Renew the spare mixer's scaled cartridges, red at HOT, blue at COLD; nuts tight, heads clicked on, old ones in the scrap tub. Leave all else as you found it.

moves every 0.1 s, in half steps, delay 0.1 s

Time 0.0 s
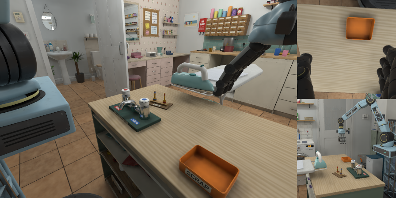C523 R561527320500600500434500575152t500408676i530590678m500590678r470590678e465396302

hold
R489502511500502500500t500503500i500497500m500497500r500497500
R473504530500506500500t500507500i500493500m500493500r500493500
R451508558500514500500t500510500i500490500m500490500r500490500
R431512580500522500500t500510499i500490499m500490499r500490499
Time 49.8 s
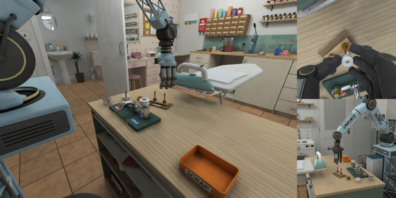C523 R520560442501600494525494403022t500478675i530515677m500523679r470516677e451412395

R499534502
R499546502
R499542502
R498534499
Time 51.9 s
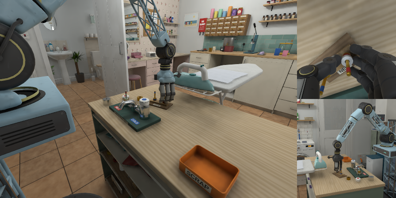C523 R520582443501600494525494403022t500477676i530515677m500523678r470516677e459424404

Rt500469507i500553506m500527506r500553506
Rt500447505i500584493m500540506r500584493
Rt500441499i500585478m500553500r500584477
Rt500455494i500557475m500544494r500556475
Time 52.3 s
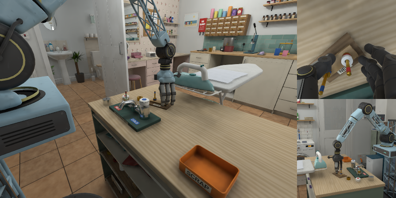C523 R519582443501600494525494403070t500453683i530565684m500546684r470566684e459424404

Rt500475493m500528493
Rt500488495i500511491r500512491
hold
R498496499t500499498m500500499
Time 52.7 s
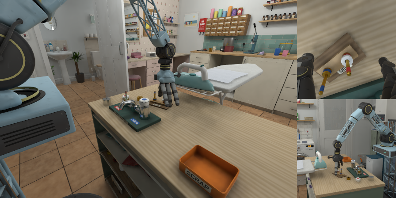C523 R519582443501600494525494403152t500409677i530623659m500590679r470624658e459424404

R498478499498494499500t500504499m500495499
R498454499498484499500t500508500m500492500
R494430500500466500500t500509500m500491500
R486418497500450500500t500510500m500490500
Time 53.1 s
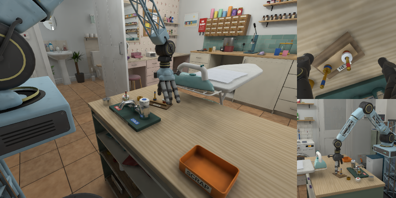C523 R519576443502600494533493406145t500414676i530624657m500583678r470625657e456418400

R466428493498440499500t500509500m500490500
R443446492498432499500t500507500m500490500
R418460489498418499500t500506500m500489500e472448441
R405466484498406499500t500506499m500489500
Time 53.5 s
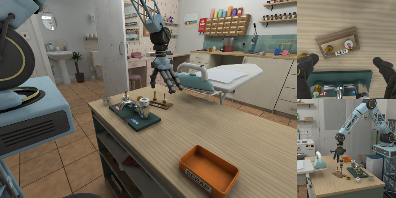C523 R510562442506600495572493431123t500424677i530624657m500570678r470625657e449406388

R401470484500402500500t500507499m500489500
R403474485499404502500t500508499m500489500
R405484486497408501500t500508500m500489500
R403494485498410499500t500508500m500488500
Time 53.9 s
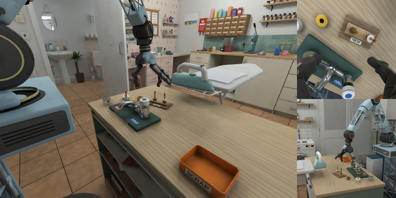C523 R489556439508600500600492496101t500433676i530624657m500557678r470625657e443397376

R396502484500414500500t500509500m500488500
R395506484499420502500t500509500m500488500
R413510487499440502500t500510500m500489500
R437514490499464502500t500509500m500495500
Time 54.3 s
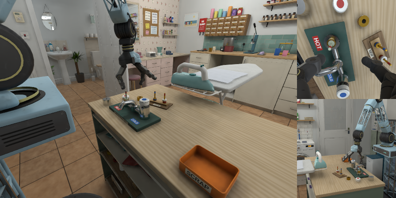C523 R468557436508600504584491554077t500442676i530624657m500542678r470625657e438393370

R467510496501484503500t500509500m500495500
R490504498t500510500
Rt500511500
Rt500511500
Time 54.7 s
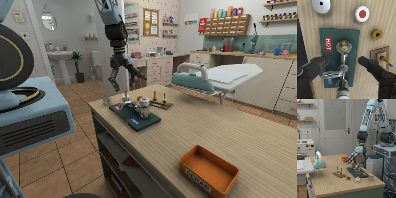C523 R462558435507600506577491563061t500452676i530624657m500537678r470625657e438393370

Rt500502500i500499501m500494499r500499501
Rt500501500i500501500m500499500r500499500
Rt500503500m500499500
R500508500t500505500m500497500r500501499
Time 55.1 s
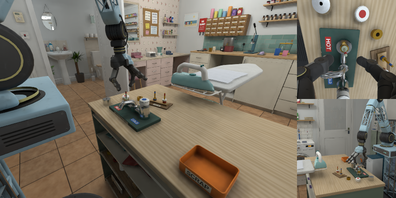C523 R462558435507600506577491563052t500458676i530624657m500533678r470624658e438393370

R500516500t500505500m500495500
R502522501t500506500m500495500
R502520501t500506500m500495500
R500520500t500506500m500495500
